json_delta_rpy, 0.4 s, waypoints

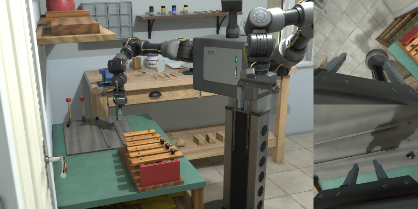R 341 -537 88, 7 -4 -100, -48 -88 1, 44. L 499 389 364, 0 0 -100, 0 -100 0, 110. Base. Camera 1559 967 740, -68 -67 -29, -70 72 -3

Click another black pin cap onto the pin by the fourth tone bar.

{"right": {"position": {"x": -105.7, "y": -133.6, "z": -27.1}, "rotation": {"roll": 2.0, "pitch": 4.2, "yaw": -0.3}}, "left": {"position": {"x": 0.2, "y": 0.1, "z": -0.1}}}
